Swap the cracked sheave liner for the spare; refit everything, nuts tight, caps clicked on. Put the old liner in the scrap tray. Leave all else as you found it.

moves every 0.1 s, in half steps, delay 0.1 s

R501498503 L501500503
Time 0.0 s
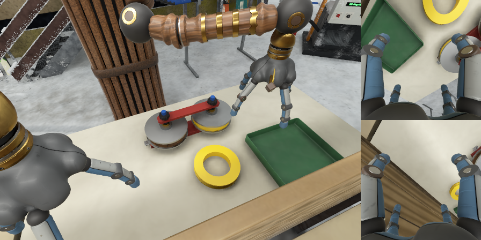C547 R444588280500600500593500537196t500390679i609500679m500609679r391500679e355526334 L565609370500600500407500463195t500610679i610500679m500390679r390500679e464546397

B498503500
B492512500
B484524499
B477536499
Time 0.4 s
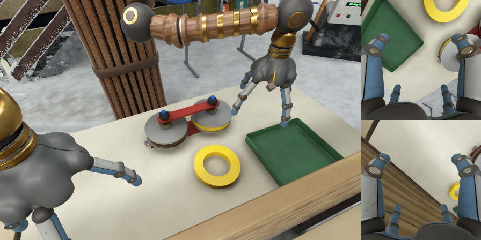C547 R446589282500600501593499537196t500390679i609500679m500609679r391500679e356526336 L566609372501600501407501463195t500610679i610500679m500390679r390500679e465546399

B472544499
B469549499
B468550498
L495498496 B469548498
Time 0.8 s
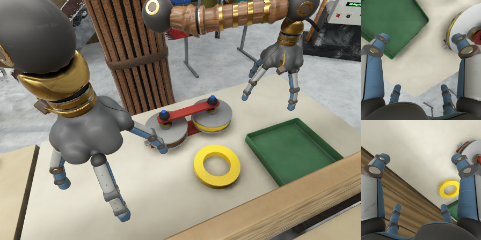C547 R460587303500600500593500537196t500390679i609500679m500609679r391500679e369526353 L581609393500600500407500463195t500610679i610500679m500390679r390500679e478546416

B472543499
B477536499
B483526499
B491515500
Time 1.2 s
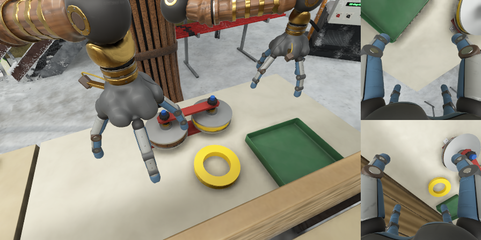C547 R472588320500600500593500536196t500390679i609500679m500609679r391500679e382526372 L593609409500600500407500464195t500610679i610500679m500390679r390500679e491546435

hold
hold
hold
hold
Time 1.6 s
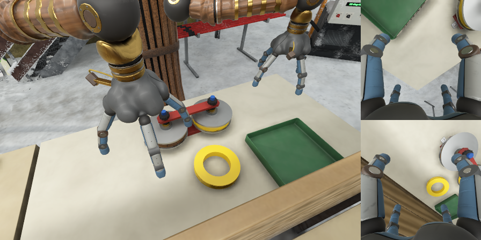C547 R473588321500600500593500536196t500390679i609500679m500609679r391500679e384526376 L594609410500600500407500464195t500610679i610500679m500390679r390500679e494546438

hold
hold
hold
hold
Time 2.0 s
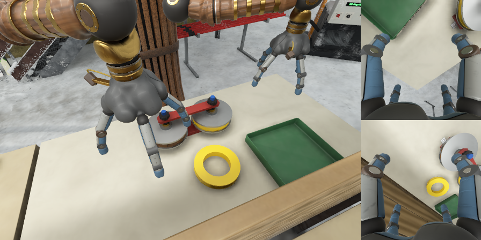C547 R473588321500600500593500536196t500390679i609500679m500609679r391500679e384526376 L594609411500600500407500464195t500610679i610500679m500390679r390500679e493546438

hold
hold
Rt500505500i495500500m500495500r505500500 L499498504500508500500t500495500i495500500m500505500r505500500
R500498506t500510500i490500500m500490500r510500500 L498498506500520500500t500489500i489500500m500511500r511500500
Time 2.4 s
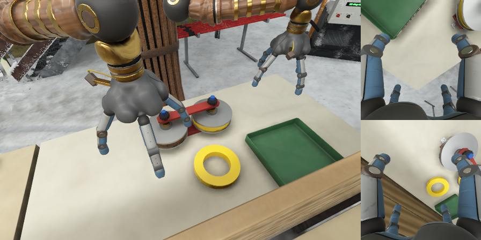C547 R473588321500600500593500536196t500391679i609500679m500609679r391500679e384526376 L594609411500600500407500464195t500610679i610500679m500390679r390500679e493546438

R501498509t500511500i489500500m500489500r511500500 L500498504500536500500t500488500i488500500m500512500r512500500
R501498509t500509500i489500500m500489500r511500500 L500498504499552502500t500491500i489500500m500511500r511500500
R502500507t500507500i489500500m500489500r511500500 L500498506499570502500t500494500i489500500m500511500r511500500
R502500507t500505500i489500500m500489500r511500500 L500496506500582500500t500495500i489500500m500511500r511500500
